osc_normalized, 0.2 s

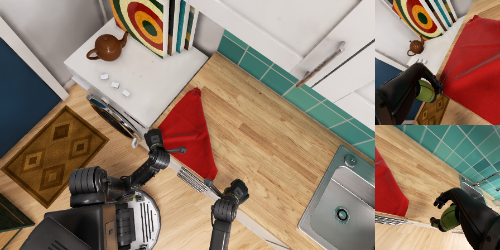R 560 131 1070, 0 -1 -100, 87 50 0, 31, tips 15 24 124, 23 70 126, 6 70 125, -10 40 66, -22 39 60. L 288 407 941, -3 11 -99, 10 -99 -12, 0, tips 15 -37 123, 23 -43 123, 6 -43 123, -10 -42 56, -22 -42 51. Camera 279 129 2083, 14 28 -95, 98 -14 10

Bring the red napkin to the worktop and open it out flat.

[0.000, 0.000, 0.071, 0.000, 0.000, 0.000, 0.34, 0.000, 0.000, 0.000, 0.000, 0.000, 0.000, 0.000, 0.000, 0.000, 0.000, 0.000, 0.000, 0.000, 0.000, 0.000, 0.081, 0.000, 0.150, 0.062, 0.002, -0.189, 1.00, 0.000, 0.000, 0.000, 0.000, 0.000, 0.000, 0.000, 0.000, 0.000, 0.000, 0.000, 0.000, 0.000, 0.000, 0.000]
